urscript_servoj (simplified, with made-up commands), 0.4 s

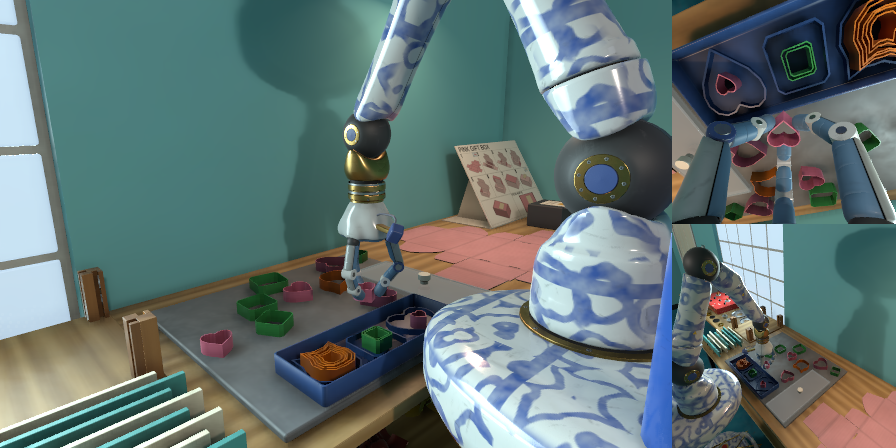R joints -9 19 0 132 1 28 -38, 391 52 84, 1 1 -100, 69 72 1, 25, tips 0 -20 146, 17 9 146, -19 11 146. Torso joints 515. Base. Camera -122 499 354, 78 -59 -23, -61 -79 -3
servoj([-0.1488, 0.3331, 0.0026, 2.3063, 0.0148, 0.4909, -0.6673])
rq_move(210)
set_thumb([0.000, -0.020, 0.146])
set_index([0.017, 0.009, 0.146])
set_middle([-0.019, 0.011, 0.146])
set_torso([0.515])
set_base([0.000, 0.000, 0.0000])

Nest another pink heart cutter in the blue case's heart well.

servoj([0.0719, 0.2676, 0.0511, 2.5055, -0.0304, 0.3729, -1.0891])
rq_move(237)
set_thumb([0.000, -0.014, 0.143])
set_index([0.009, 0.006, 0.142])
set_middle([-0.011, 0.007, 0.142])
